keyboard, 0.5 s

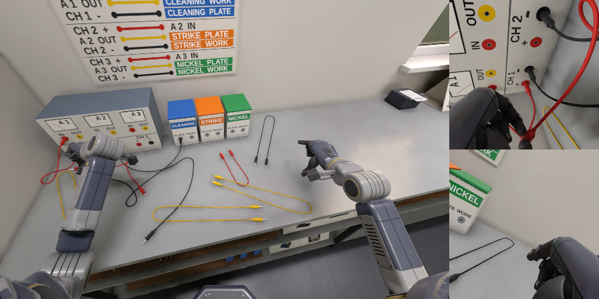R 279 474 421, -14 87 47, 0 -48 88, 72, tips 15 -12 123, 16 105 124, 6 44 74, -10 40 66, -21 39 60. L -499 488 377, -69 65 -33, 43 1 -90, 0, tips 18 -36 106, 18 -57 108, 7 -44 66, -10 -42 59, -21 -40 53. Base. Head 0 46. Camera 583, 0 72 70, 100 -1 0

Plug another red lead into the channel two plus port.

R> d2 f1 x1 L> d2 r1 B 0 -1 0.0
